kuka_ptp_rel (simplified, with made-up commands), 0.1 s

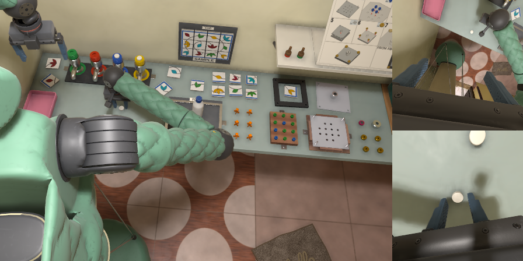R joints 21 40 -50 111 41 -92 61, 584 -199 833, 0 0 -100, 17 98 0, 39. L joints 164 -2 -140 135 -17 33 -126, 443 -37 1347, 0 0 -100, 0 -100 0, 110. Torso joints 897. Camera -303 -366 2200, 47 -10 -88, -11 -99 6

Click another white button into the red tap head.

R: PTP_REL {A1 -0.11, A2 -0.08, A3 -0.09, A4 -0.34, A5 -0.17, A6 0.32, A7 -0.13}
R: GRIP(39.4)
